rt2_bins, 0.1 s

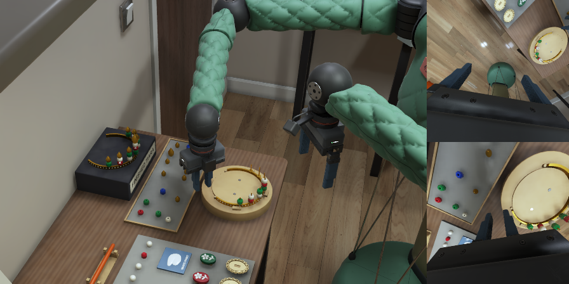R 787 -47 889, -1 0 -100, -98 -21 1, 24. L 608 207 1120, 0 0 -100, 0 -100 0, 110. Base. Camera 1145 1067 1948, -26 -74 -62, -95 31 3

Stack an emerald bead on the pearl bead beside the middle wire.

0 146 128 122 128 128 128 199 128 128 128 128 128 128 0 128 128 128
